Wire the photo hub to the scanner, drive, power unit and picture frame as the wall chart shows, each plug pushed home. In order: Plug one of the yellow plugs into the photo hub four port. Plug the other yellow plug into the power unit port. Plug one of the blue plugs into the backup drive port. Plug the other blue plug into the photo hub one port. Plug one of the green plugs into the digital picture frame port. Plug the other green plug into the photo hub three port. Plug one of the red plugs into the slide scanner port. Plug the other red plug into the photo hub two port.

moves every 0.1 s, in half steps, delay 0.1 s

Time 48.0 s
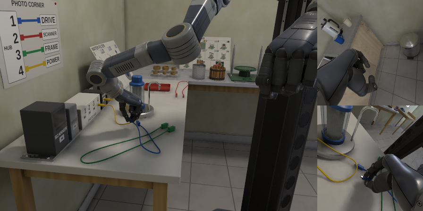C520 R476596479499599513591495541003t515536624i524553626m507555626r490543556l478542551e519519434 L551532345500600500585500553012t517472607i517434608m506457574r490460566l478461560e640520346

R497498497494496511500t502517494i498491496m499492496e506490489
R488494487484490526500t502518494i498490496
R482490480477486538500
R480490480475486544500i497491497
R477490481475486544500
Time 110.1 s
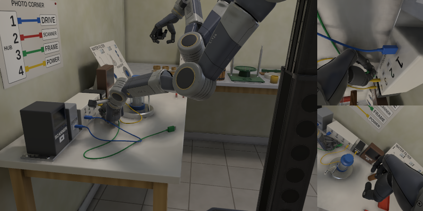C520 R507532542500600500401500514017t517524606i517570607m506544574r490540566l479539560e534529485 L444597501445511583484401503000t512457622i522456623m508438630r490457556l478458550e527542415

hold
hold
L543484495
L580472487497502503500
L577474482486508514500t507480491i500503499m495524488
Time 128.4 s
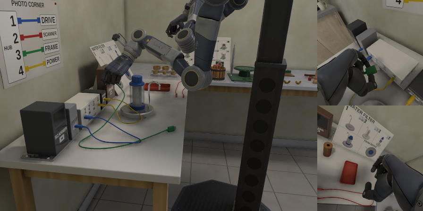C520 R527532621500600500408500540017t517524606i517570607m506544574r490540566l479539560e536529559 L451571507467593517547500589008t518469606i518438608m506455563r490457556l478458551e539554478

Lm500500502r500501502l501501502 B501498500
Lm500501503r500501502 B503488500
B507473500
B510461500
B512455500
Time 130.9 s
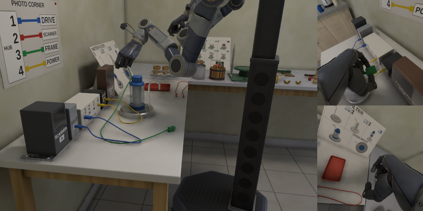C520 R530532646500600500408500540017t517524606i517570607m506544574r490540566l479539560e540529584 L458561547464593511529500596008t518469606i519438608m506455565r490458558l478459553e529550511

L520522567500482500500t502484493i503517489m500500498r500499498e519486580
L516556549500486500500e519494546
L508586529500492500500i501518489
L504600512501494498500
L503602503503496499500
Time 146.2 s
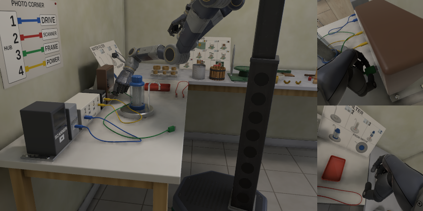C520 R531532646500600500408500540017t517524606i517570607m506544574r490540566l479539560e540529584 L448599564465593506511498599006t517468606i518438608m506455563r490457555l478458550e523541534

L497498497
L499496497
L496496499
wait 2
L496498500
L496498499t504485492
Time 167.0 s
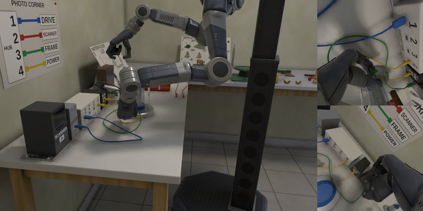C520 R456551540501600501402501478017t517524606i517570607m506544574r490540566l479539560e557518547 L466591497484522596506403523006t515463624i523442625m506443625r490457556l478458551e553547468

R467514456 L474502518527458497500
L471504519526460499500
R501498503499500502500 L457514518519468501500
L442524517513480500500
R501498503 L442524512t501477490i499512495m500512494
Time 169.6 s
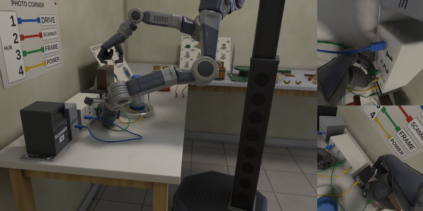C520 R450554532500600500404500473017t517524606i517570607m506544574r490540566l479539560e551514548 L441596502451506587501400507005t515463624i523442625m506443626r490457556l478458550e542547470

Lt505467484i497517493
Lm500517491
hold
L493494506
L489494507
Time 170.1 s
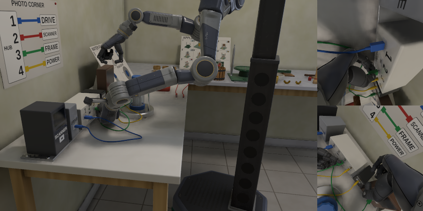C520 R450554532500600500404500474017t517524606i517570607m506544574r490540566l479539560e551514548 L441596502452506587500400507005t516463624i523443625m510444625r490457556l478458550e542546470

L485492507
L484492509e486490486
L484492509
hold
hold
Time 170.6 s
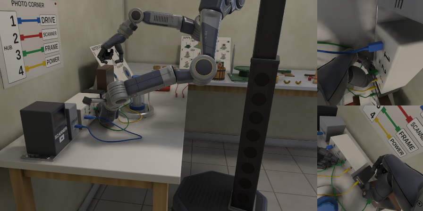C520 R450554532500600500404500474017t517524606i517570607m506544574r490540566l479539560e551514548 L440596502452506587500400507005t515463624i523443625m509444625r490457556l478458550e540545468

hold
R524500545494504500500t500504500i500496500 L499494504t504468484
R546500588488508498500t501505500 L502498501t503477490i498510496m496512494r500501502l501501501
R555502604488510498500i501495500 L504498501t501494497i500500499m497501498r500502506l501502505
R556500602488510498500i500496500e528534504 Lt500507500i500492500m498492500r500501506l501503508
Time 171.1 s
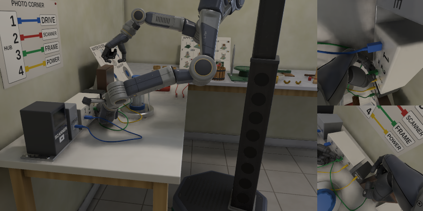C520 R454554541500600496403499477013t517527606i517567607m506544574r490540566l479539560e555518549 L439596502451506587501400507005t515463624i523443625m509443625r490457556l478458551e541545468

R556502600488510498500t500501500e521528506 L504498501t500509500i501491500m500491499r500502508
R557502598488510498500t500502500e515526512 L507498494t500510501i500492501m499491501r500501505
R556502602488510498500t500502499i501496499m500500499r500500499l500500499e508524518 L518494479t500505501i500497501m499494501r500501503l500500502
R556504602487510500500t500501500i500499500m501500500l500499500e500520522 L532490467t500501500r500500501
R556504602487510500500t500502499i500496499m500500499l500500499e496518522 L548478469t500499500i500501500m500497500
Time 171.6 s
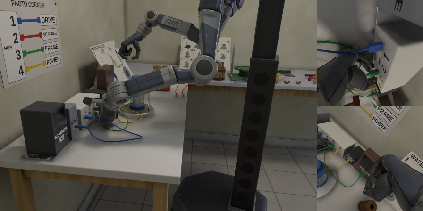C520 R468554568500599484401498486007t518531606i518563607m506543574r490540566l479539560e561527551 L441596500451506587501400507025t515473624i524433626m506434625r490460565l478461559e542546468

R556504600487508500500t500499501i500501501m500500501l500500501e488516526 L558462477m501500500
R555504599487508500500t500499500r500500501l500500501e482514530 L555446484m501502500
R554504601487510500500l500500501e478512535 L550434491m500502500
R554506601489510500500e475510540 L546424492
R555508599489510500500l500500499e469508544 L545416487
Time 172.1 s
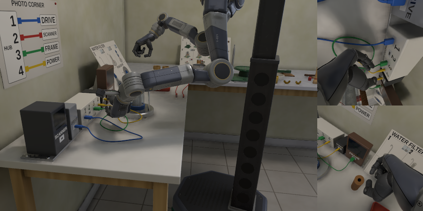C520 R483556595498596473400496496007t518531606i518563608m506543575r490540566l479539560e558531559 L454585494451506587501400507024t515472624i524434626m507434625r490460566l478461560e556549472

R555508599487510500500e464506551 L555416480
R555506599487510500500e462504561 L567418474
R555508599489510502500e462502567 L573420472
R555510598489508502500e464502572 L573420472
R555510598487508501500e467500582 L573422472
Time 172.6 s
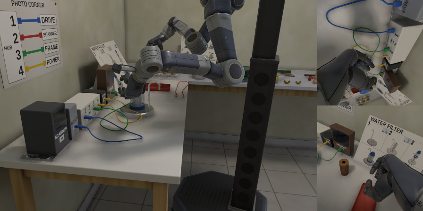C520 R497558622494592462400495506007t518531606i518563608m506543575r490540566l478539559e549533573 L470563488450506587501400507024t515472624i524434626m506434625r490460566l478461560e566549476

R553510599487510501500e472498588 L567428474e541478475
R553510599489510502500e478496592 L542454484e534478472
R555510598490510503500e485494597 L517482494e514490486
R555510599489510502500e493492600 Le501498496
R549510591489510502500e500490596 L502500501
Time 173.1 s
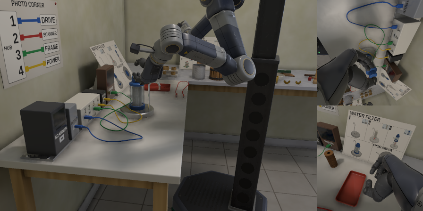C520 R511560648488587453401495515007t518531606i518563608m506543575r490540566l478539559e542532598 L483549483451506587501400507024t515472624i524434626m506434625r490460566l478461560e574546473

R532506557
R515502518
hold
hold
hold
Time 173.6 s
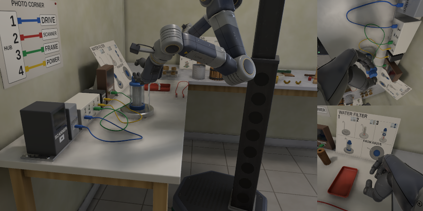C520 R517562661485585449402495519007t518531606i518563608m506543575r490540566l478539559e542531611 L483549483451506587501400507024t515472624i524434626m506434625r490460566l478461560e574546473

hold
B498502500
L502498501 B491507501
B481514503
R505494493 B472522505
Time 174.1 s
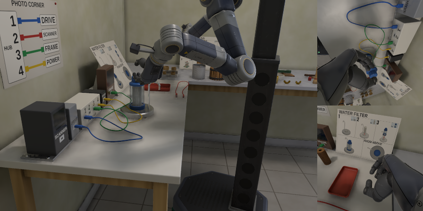C520 R518563660485585449402495519007t518531606i518563608m506543575r490540566l478539559e543531609 L483549482451506587501400507024t515472624i524434626m506434625r490460566l478461560e575546471

B464528506
B457533507
B452536507
B450538508
B450538508
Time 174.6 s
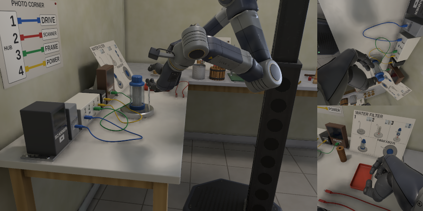C520 R528562635486585449402495517007t518531606i518563608m506543575r490540566l478539559e554531586 L498549456449506586501400507024t515472624i524434626m506434625r490460566l478461560e590546448

B452537508
B455534507
B460530506
B468525505
B477518504
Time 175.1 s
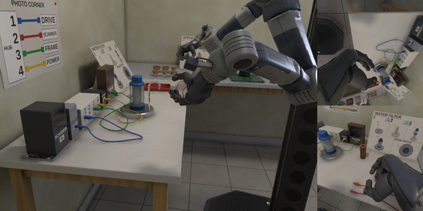C520 R542562605488585449401495514007t518531606i518563608m506543575r490540566l478539559e569531557 L516549425447505584501400507024t515472624i524434626m506434625r490460566l478461560e608546420

B486511502
hold
hold
hold
hold
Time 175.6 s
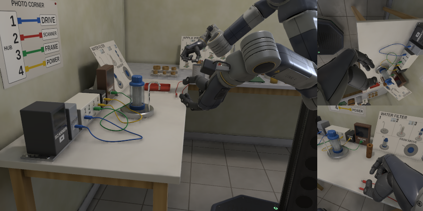C520 R545562597488585448401495514007t518531606i518563608m506543575r490540566l478539559e573531549 L521549418446505584501400507024t515472624i524434626m506434625r490460566l478461560e613546413

hold
hold
hold
hold
hold
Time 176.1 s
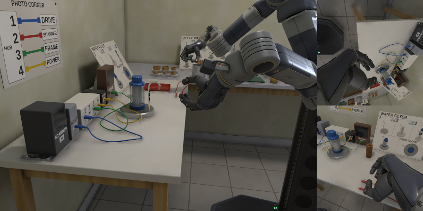C520 R545562597488585448401495514007t518531606i518563608m506543575r490540566l478539559e573531549 L521549417446505584501400507024t515472624i524434626m506434625r490460566l478461560e613546413

hold
R493534502
R485568505
R487584506
R492586505
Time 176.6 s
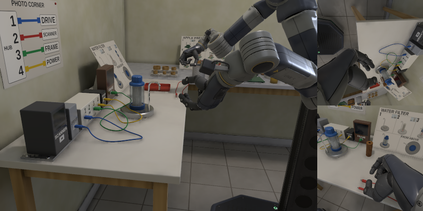C520 R543569598489585448401495513007t518531606i518563608m506543575r490540566l478539559e575533549 L521549418446506584500400507024t515472624i524434626m506434625r490460566l478461560e613546413

R494586504e515514506
R494584504e514510509
R495584502e516510515
R495578502
R499548502
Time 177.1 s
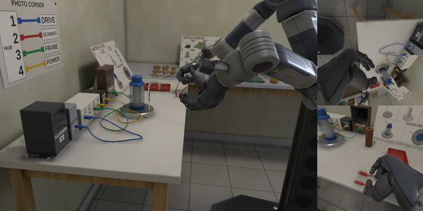C520 R541593599488584448401495513007t518531606i518563608m506543575r490540566l478539559e579537552 L521549418446506584500400507024t515472624i524434626m506434625r490460566l478461560e613546413

hold
hold
hold
hold
hold
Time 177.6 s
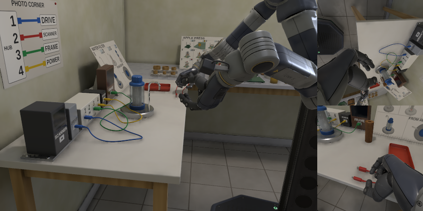C520 R540599599488585448401495514007t518531606i518563608m506543575r490540566l478539559e581538553 L521549418446506584500400507024t515472624i524434626m506434625r490460566l478461560e613546413

R501500498
hold
R503498499
hold
hold
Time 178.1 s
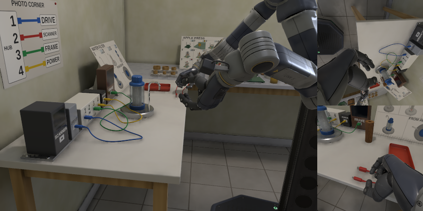C520 R540599599488585448401495514007t518531606i518563608m506543575r490540566l478539559e581538553 L521549418446506584500400507024t515472624i524434626m506434625r490460566l478461560e613546413

hold
R498518471500498500500
R494534447
R496538454
R500534478
R500528494
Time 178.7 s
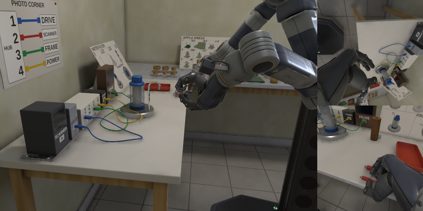C520 R539605591489585448401495513007t518531606i518563608m506543575r490540566l478539559e583540547 L521549418446506584500400507024t515472624i524434626m506434625r490460566l478461560e613546413

R503522499
hold
R502502501
Rt499500501
hold
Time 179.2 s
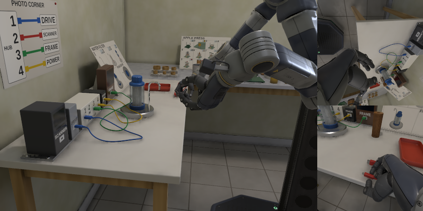C520 R539610590489585448401495513007t518531606i518563608m506543575r490540566l478539559e584541548 L521549418446506584500400507024t515472624i524434626m506434625r490460566l478461560e613546413

Rt499503501i500495500
R500500500t499504501
R498500499i500495500
Rt499503500i501494500
hold
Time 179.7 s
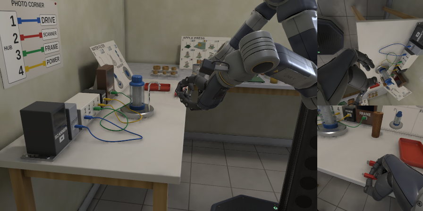C520 R539610590489585448401495513001t518534606i518558608m506543575r490540566l478539559e584541548 L521549418446506584500400507024t515472624i524434626m506434625r490460566l478461560e613546413

Rt499500500
Rt500501499i501497498m500500499r500500499
Rt500504498i501494497m500500497r500500497l501500498
Rt500506497i501493496
Rt500504498i501495497m500500497r500500497l501501497
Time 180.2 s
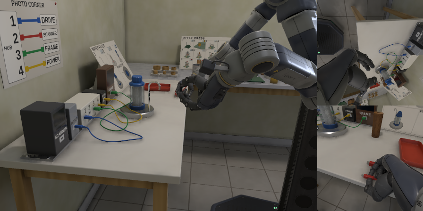C520 R539610590489585448401495513000t518535606i519554608m506543573r490540565l479539559e584541548 L521549418446506584500400507024t515472624i524434626m506434625r490460566l478461560e613546413

Rt500504499m500500497r500500497
Rt500503499i500496498m500500497r500500497l500500498
R502498501m500500497r500500497l500500498
R502492501m500500497r500501498
R502482501l500501499
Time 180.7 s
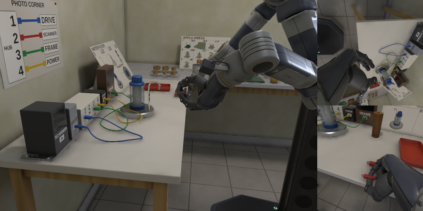C520 R539610590489585448401495513000t518535606i519554608m507544569r490540561l479540555e584541548 L521549418446506584500400507024t515472624i524434626m506434625r490460566l478461560e613546413

R500462500e487492489
R501450498
R501464498
hold
R502498501
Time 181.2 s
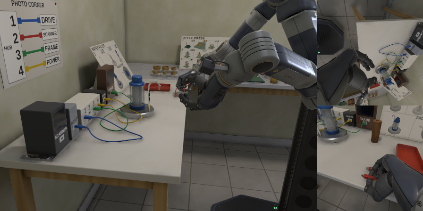C520 R539601590489585448401495513000t518535606i519554608m507544567r490541560l478541554e582540544 L521549418446506584500400507024t515472624i524434626m506434625r490460566l478461560e613546413

hold
R501498496500502500500t500504498i501495497
R497490473498520499500t500505498m500501499r499501499l500500499
R494480449499538497500m500501498r500501498l500501498e504500397
R494476436499546497500t500506497i501494496m500501498r500501498e502486375
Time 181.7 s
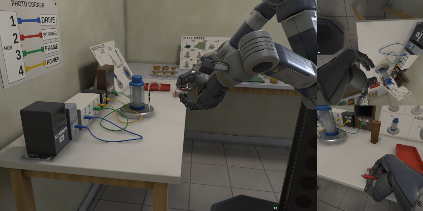C520 R538600588486584448402495519000t518535606i519554608m507544566r490541559l478541554e583540540 L521549418446506584500400507024t515472624i524434626m506434625r490460566l478461560e613546413

R494476431497550497500t501507497i502492496m500500498r500501498l500501498e501470372
R494476431497550497500t501509496i502491495m500500498e499450371
R494478430498550495500i502490494r500501498e495428376
R498486448498534495500t501511495i501490493
R500494477
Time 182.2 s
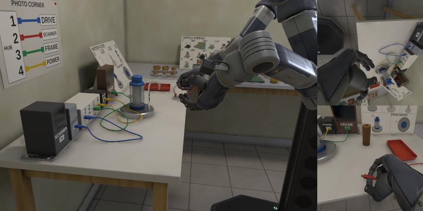C520 R535594570466585459421498562000t518535606i520553609m507545563r490543556l478542551e583529505 L521549418446506584500400507024t515472624i524434626m506434625r490460566l478461560e613546413

R501498498498502499500t502510495
Rt501507497i501493496
Rt501505498i501495497
hold
B499502505
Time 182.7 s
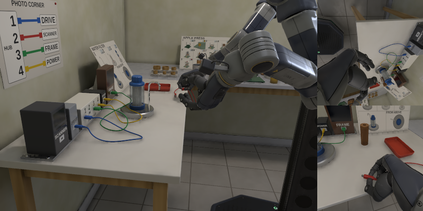C520 R535593567465585460425500567000t517535606i519553609m507545563r490543556l478542551e582526501 L521549418446506584500400507024t515472624i524434626m506434625r490460566l478461560e613546413

B496508517
B493515532
B490522546
B487527557
R502498494 B485531565
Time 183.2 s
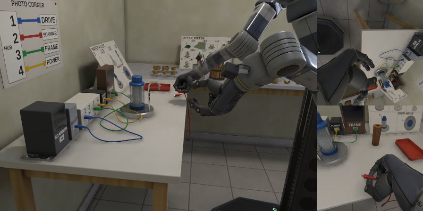C520 R529593553469584457420500559000t517535606i519554609m507545563r490543556l478542551e582526490 L528548403439506579500400507024t515472624i524434626m506434625r490460566l478461560e620546405

R503498497502500501500 B484532570
B483532571
B484531568
R502500505 B486528561
B488524551
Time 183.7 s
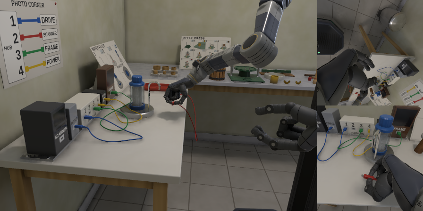C520 R519593505480585451407500537000t518535606i519554609m507545563r490543556l478542551e586526459 L556549360421505561498400506024t515472624i524434626m506434625r490460566l478461560e644546387

B491519539
B495512526
B498504512
B503498510
B511493521
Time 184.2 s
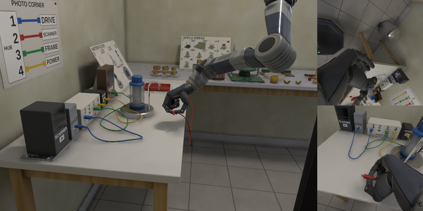C520 R518593481487585449403500524000t518535606i519554609m507545563r490543556l478542551e590526445 L574549342413505550497400506024t515472624i524434626m506434625r490460566l478461560e658546380

B519490538
B524487552
B528485562
B531484567
B532483568
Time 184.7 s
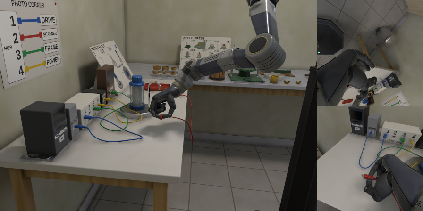C520 R503593466495585447400500509000t518535606i519554609m507545563r490543556l478542551e581526441 L580549337407505536496400506024t515472624i524434626m506434625r490460566l478461560e657546388

B531484566
B527486559
B522488547
B515491533
B508496517
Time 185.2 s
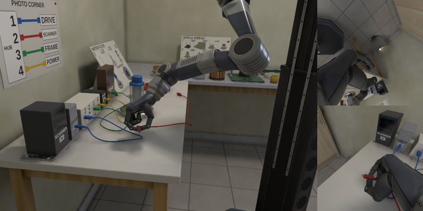C520 R486593440508585448401500486000t518535606i519554609m507545563r490543556l478542551e568526433 L590549332401506513495400505024t515472624i524434626m506434625r490460566l478461560e654546399

hold
hold
hold
hold
hold
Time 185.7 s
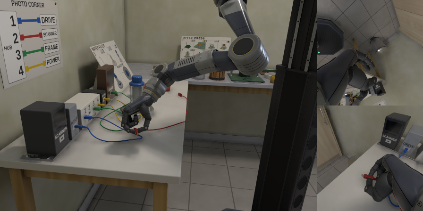C520 R485593436509585448401500483000t518535606i519554609m507545563r490543556l478542551e566526432 L593549332401505510495400505024t515472624i524434626m506434625r490460566l478461560e654546401

L469506531498506495500e508494512
L441514561495514490500e502498522
L430514572496516488500
L429514570496516488500
L429516570494516487500
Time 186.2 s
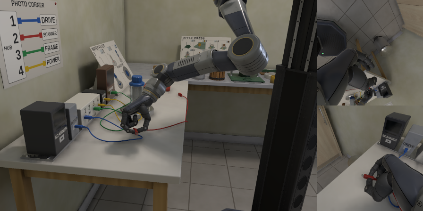C520 R485593436509585448401500483000t518535606i519554609m507545563r490543556l478542551e566526432 L582551342402512518489401507024t515472624i524434626m506434625r490460566l478461560e653546404

L429518570494516487500
L431516570496516488500e498500489
L431516570497518486500e496504477
L431516570496518488500e483510472
L429516570496516488500e467514473
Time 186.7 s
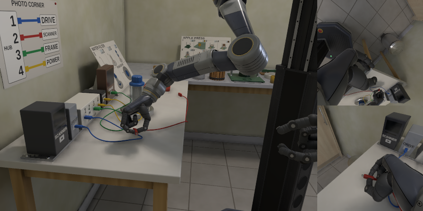C520 R485593436509585448401500483000t518535606i519554609m507545563r490543556l478542551e566526432 L562557361409524532479403514024t515472624i524434626m506434625r490460566l478461560e651547403

L429516570496516488500e453518478
L429516570496516488500e437522487
L429516570494516487500e422524498
L435514565494514487500
L461508541498508493500
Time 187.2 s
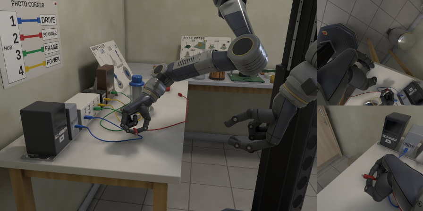C520 R484593436509585448401500483000t518535606i519554609m507545563r490543556l478542551e566526432 L542562380418536545471407522024t515472624i524434626m506434625r490460566l478461560e636553399

L488502515499504497500
hold
hold
hold
hold
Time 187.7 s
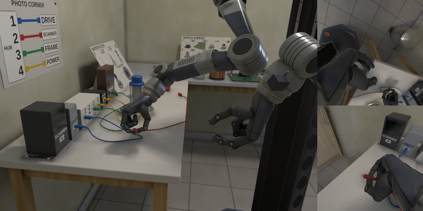C520 R485593436509585448401500483000t518535606i519554609m507545563r490543556l478542551e566526432 L537563385422540548468408524024t515472624i524434626m506434625r490460566l478461560e629554401

L502500501
L503500499
hold
hold
hold
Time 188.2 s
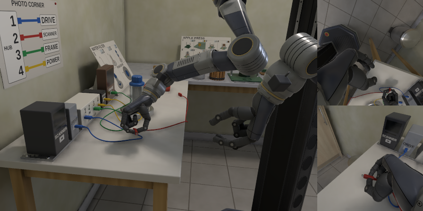C520 R484593436509585448401500483000t518535606i519554609m507545563r490543556l478542551e566526432 L538564384421540548468408524024t515472624i524434626m506434625r490460566l478461560e630554401

R508460501503510493500
R513422500503520486500
R515408499504524484500t501506497e510416450
R515408499506524483500t502507496i502494496
R515408499506524483500t502508496i502493496
